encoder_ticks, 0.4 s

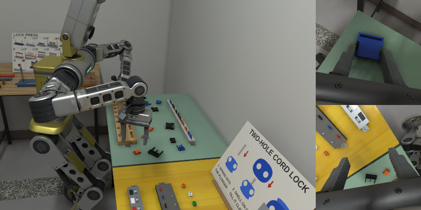R joints 139 77 -127 103 -78 99 -56, 381 -410 222, 0 -1 -100, -98 17 0, 70. L joints 90 59 -130 137 -103 101 25, 180 334 17, -36 55 -75, 84 54 -1, 46. Torso joints 331. Base. Camera 454 -1239 790, 0 89 -45, 100 3 7
3634,2918,607,3226,1166,3176,1415,70,3070,2722,566,3602,872,3195,2331,46,331,0,0,2048

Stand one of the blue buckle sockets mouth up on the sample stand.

3634,2918,607,3225,1166,3176,1415,70,3129,2715,633,3635,982,3233,2289,36,331,0,0,2048
